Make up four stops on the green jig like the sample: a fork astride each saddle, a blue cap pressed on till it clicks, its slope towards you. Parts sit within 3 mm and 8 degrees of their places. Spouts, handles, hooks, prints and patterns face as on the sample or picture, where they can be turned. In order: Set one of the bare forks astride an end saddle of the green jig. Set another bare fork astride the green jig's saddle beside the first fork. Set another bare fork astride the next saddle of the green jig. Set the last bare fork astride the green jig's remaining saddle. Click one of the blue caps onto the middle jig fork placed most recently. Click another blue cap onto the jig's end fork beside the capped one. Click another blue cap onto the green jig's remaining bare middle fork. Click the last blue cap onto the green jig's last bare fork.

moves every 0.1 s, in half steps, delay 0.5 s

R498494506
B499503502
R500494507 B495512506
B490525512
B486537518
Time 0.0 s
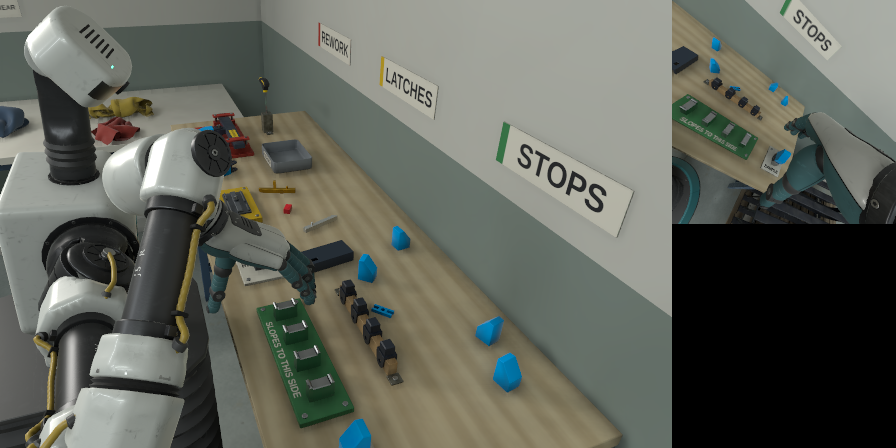C532 R477607378500600500594500535096t515488623i521606624m504606625r487607622l472604602e456599302

B483546523
B480551526
B479553526
B479551526
B482546524
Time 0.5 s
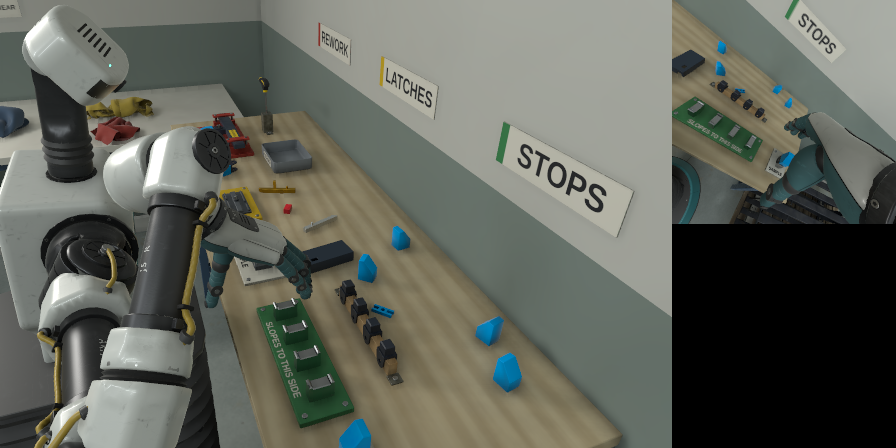C532 R471607389500600500592500539096t515488623i521606624m504606625r487607622l472604602e453599311

B485539520
B489529514
B494516508
hold
hold
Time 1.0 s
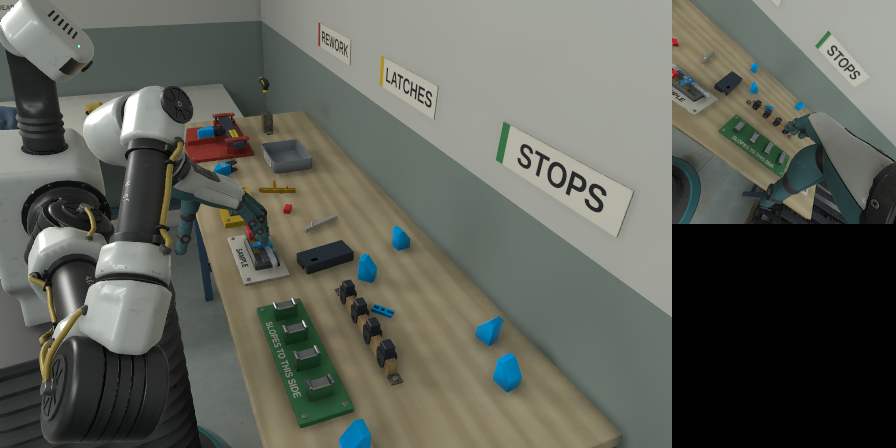C532 R455606416500600500589500546096t515488623i521606624m504606625r487607622l472604602e444600338

hold
hold
hold
hold
hold
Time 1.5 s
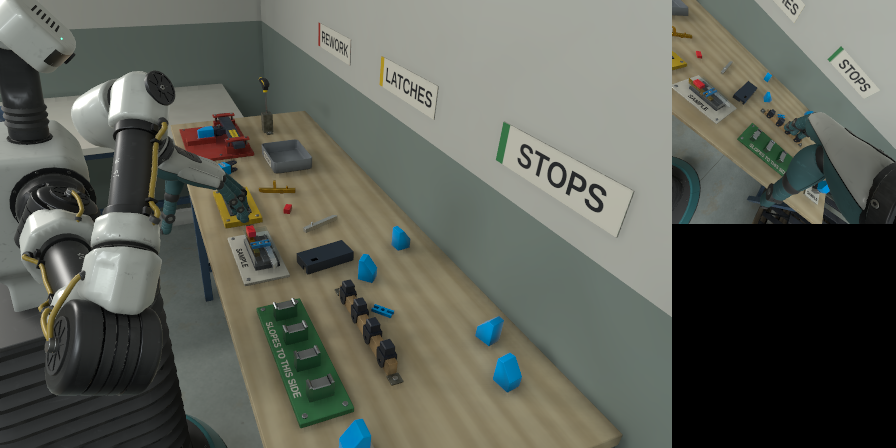C532 R449606423500600500587500549096t515488623i521606624m504606625r487607622l472604602e441600346

hold
hold
R498492506e503500502
R495484506e497490498
R495472506e488472493
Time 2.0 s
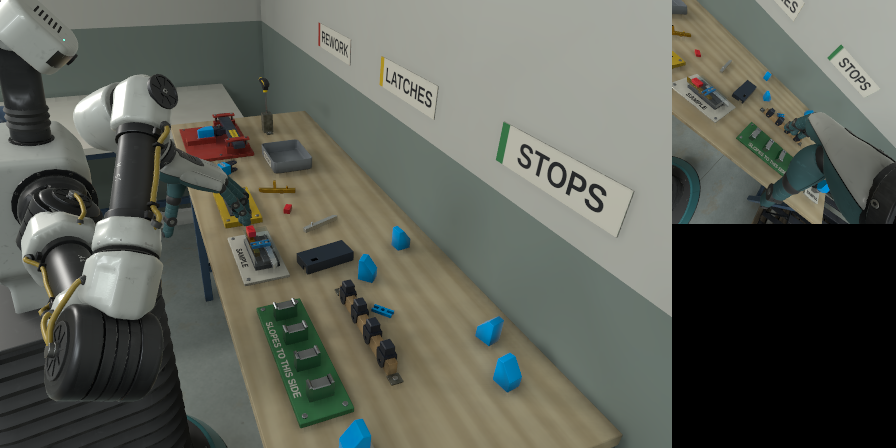C532 R449607423500600500587500549096t515488623i521606624m504606625r487607622l472604602e441599346

R495460506e480454487
R495448506e463432480
R495438506e438406469
R497434508e434400471
R497438508e453414483
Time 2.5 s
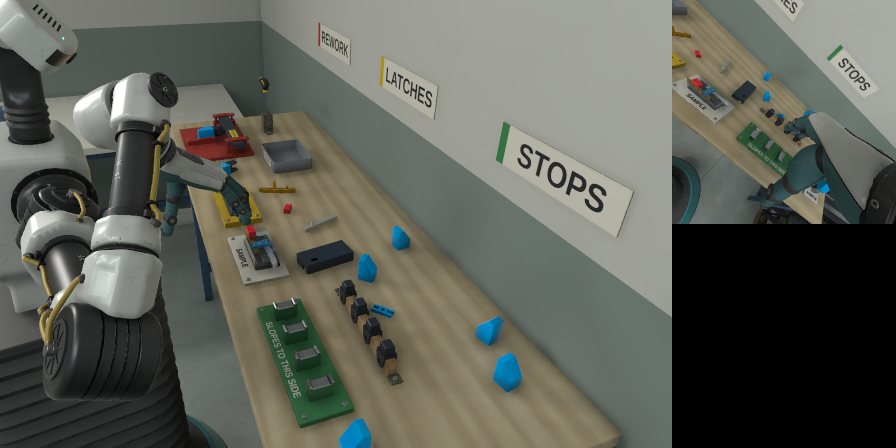C532 R449605423500600500587500549096t515488623i521606624m504606625r487607622l472604602e439597345

R498442509501500498500e479436492
R500448510e491446496
R501448508e492448497
R502452507e498452499
R500454507e503458500
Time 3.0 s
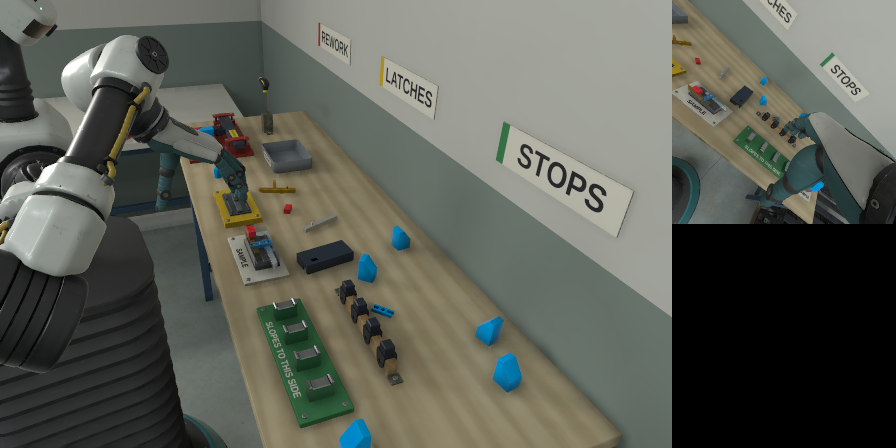C532 R449592423500600500587500549096t515488623i521606624m504606625r487607622l472604602e425575339

R500456507e509464502
R500454507e503458500
R500454507e506460499
R500454507e503458500
R500454507e506460499
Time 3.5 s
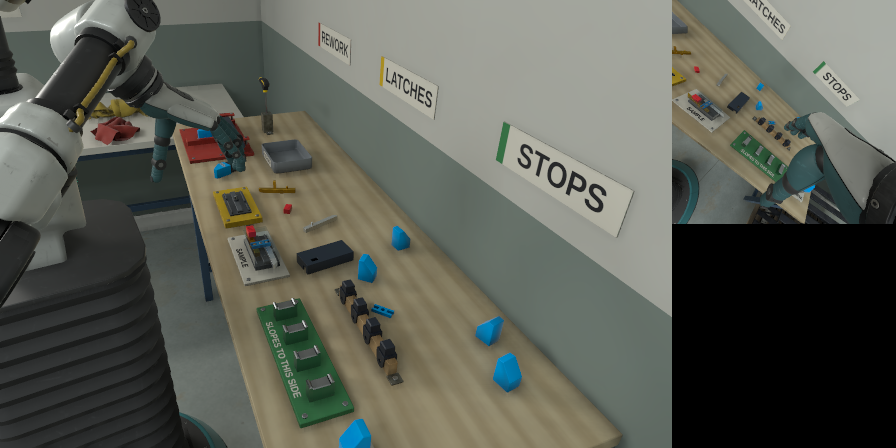C532 R449581423501600500587499549096t515488623i521606624m504606625r487607622l472604602e421561338

R502452507e503456500
R501454508499500502500e506460499
R501454508e507460500
R501454508e512466501
R501458508e526482502
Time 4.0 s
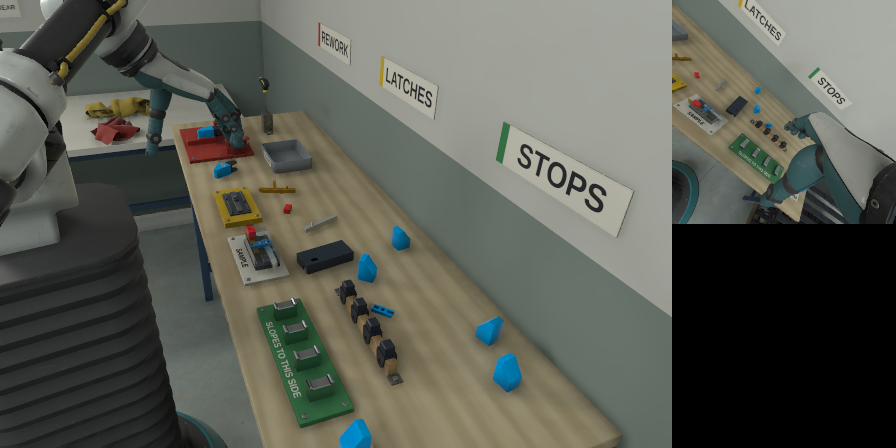C532 R449570423501600500587499549096t515488623i521606624m504606625r487607622l472604602e419548337

R500470507e538500506
R500482507e529510504
hold
hold
hold
